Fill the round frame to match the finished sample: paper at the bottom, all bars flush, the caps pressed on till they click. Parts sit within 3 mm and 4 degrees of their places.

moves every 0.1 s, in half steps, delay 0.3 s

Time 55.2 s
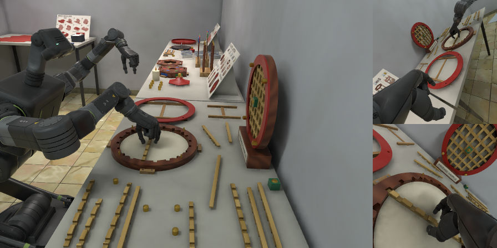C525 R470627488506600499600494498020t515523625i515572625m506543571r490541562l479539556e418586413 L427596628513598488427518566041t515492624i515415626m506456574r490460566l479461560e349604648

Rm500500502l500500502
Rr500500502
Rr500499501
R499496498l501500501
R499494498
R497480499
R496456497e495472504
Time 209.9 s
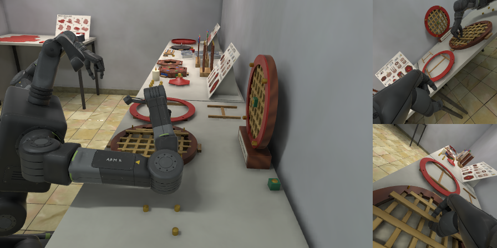C525 R475625504501600505505495600002t515534624i516556626m507545562r490543557l479540553e490607406 L391596595517599496404517521015t515474624i515431625m506457574r490460566l478461559e310601574

R498502496
R497500499
R498498501
R501500502
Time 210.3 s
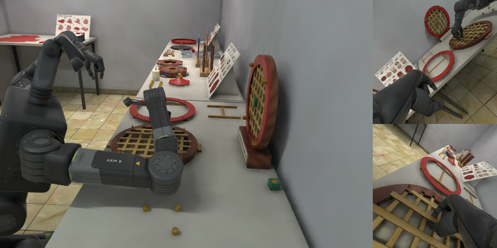C525 R475626503501600505505495600002t515534624i516556626m507545562r490543557l479540553e490608405 L391596595517599496404517521015t515474624i515431625m506457574r490460566l478461559e310601574

hold
R502500499
R500500496
hold
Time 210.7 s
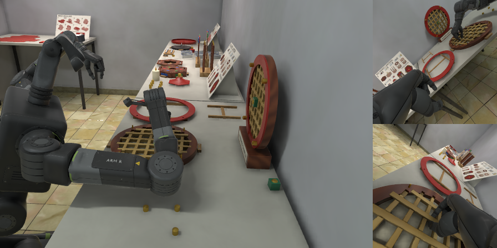C525 R475627504501600505505495600002t515534625i516556626m507545562r490543557l479540553e490608406 L391596595517599496404517521015t515474624i515431625m506457574r490460566l478461559e310601574

R498502496
R499504498
R499504498
R499502498
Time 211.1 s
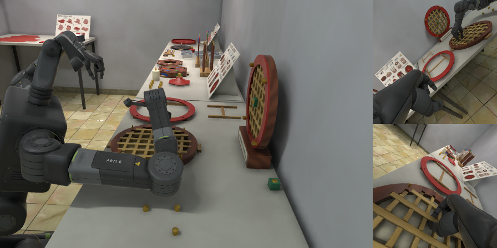C525 R476627504501600505505495600002t515534625i516556626m507545562r490543557l479540553e490608405 L391596595517599496404517521015t515474624i515431625m506457574r490460566l478461559e310601574

hold
hold
Rt501506498i501495498l500500501
Rt501500500i500500501l500500501
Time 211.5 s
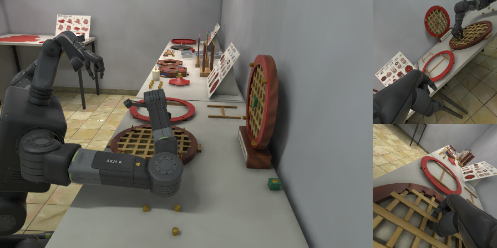C525 R475628504501600505505495600002t515534624i516556626m507545562r490543557l479540553e490608405 L391596595517599496404517521015t515474624i515431625m506457574r490460566l478461559e310601574

Rt500499500i500501500l501500500
Rt500498500i500501500l501500500
Rt500498500i500502499
Rt500497500i500503499
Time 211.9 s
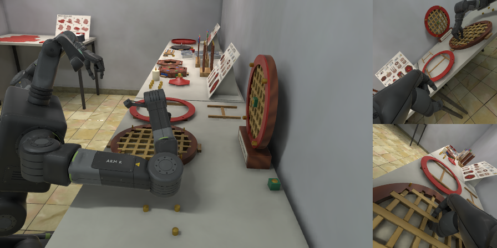C525 R476628504501600505505495600004t516533625i516558626m507545562r490543557l479540553e490608405 L391596595517599496404517521015t515474624i515431625m506457574r490460566l478461559e310601574

Rt500491500i499509500m500499504r500498503l500500502
Rt500484500i499514500r500499504
Rt499478499i499516500m500499508l500500504
Rt500480499m499500505r501497504
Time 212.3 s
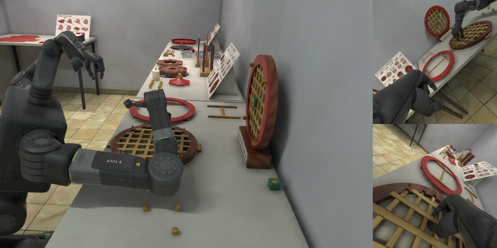C525 R475628504501600505505495600011t515528624i516563625m507544564r490542558l478540554e490608405 L391596595517599496404517521015t515474624i515431625m506457574r490460566l478461559e310601574

Rt500485499i500506500m499500506r501498504l500500503
Rt500485499i500507500m500500504
Rt499484500i500509501m500500502r500500502
Ri499510501m500500502r499501502l501499502
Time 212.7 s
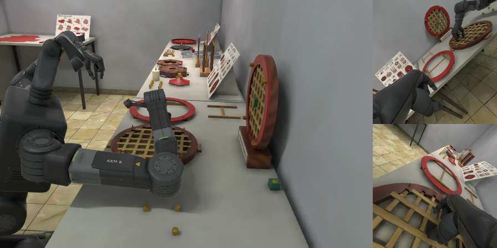C525 R475628504501600505505495600025t516518623i515571625m506544572r491539563l478540558e490608406 L391596595517599496404517521015t515474624i515431625m506457574r490460566l478461559e310601574

R499500494t499484501i499511501
R499500494i499512500
R499484494t499483500i499513500r500500501
R499458494i499514501
R511430481501500497500t499482500i499514501
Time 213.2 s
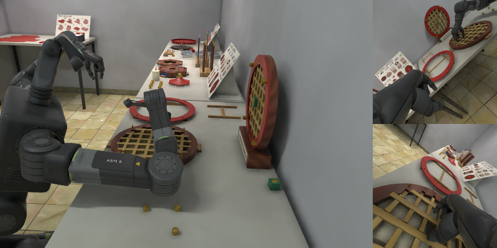C525 R475627504501600505505495600026t515517624i515572625m506543574r490540566l479539560e490608406 L391596595517599496404517521015t515474624i515431625m506457574r490460566l478461559e310601574

R528418457501500493500i500505500
R551430431501502488500t500508501i500494500
R568460411499504485500t500514501i500492500
R579486399497504484500t500514501i500494500e485496407
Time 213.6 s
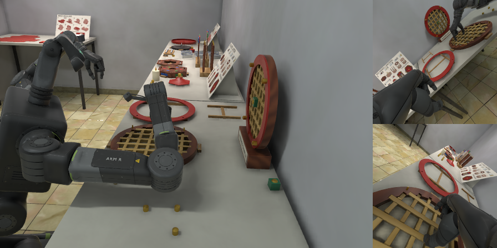C525 R478617501503600505505495600050t514500624i515586626m506544574r490540566l479539560e490603404 L391596595517599496404517521015t515474624i515431625m506457574r490460566l478461559e310601574

R581498393497504484500t501508500e479502403
R579500394498504483500e474504406
R579500394498504483500e469508410
R581500393498504483500e466506417
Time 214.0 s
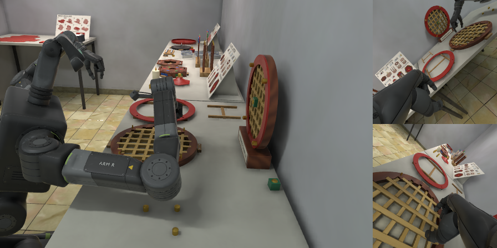C525 R493612483513599504507495600032t515514625i515578626m506544574r490540566l479539560e488601388 L392596595517599496404517521015t515474624i515431625m506457574r490460566l478461559e310601574

R581498393498504483500
R583500397498504483500
R589500400497504484500
R595500408497504486500
